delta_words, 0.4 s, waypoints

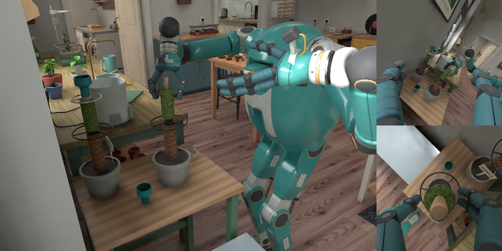R -87 307 958, -8 94 -32, -98 0 21, 70, tips 0 -44 145, 12 43 147, -12 43 147. L 106 132 597, -79 7 61, 53 -44 73, 126, tips 0 75 145, 12 -74 147, -12 -74 147. Base. Camera 665, -2 41 91, 100 4 0

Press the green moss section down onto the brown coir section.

R down 2 near 1 tipaway 14 tipright 3 open 1t500500500m500501500 L right 0 B500500500
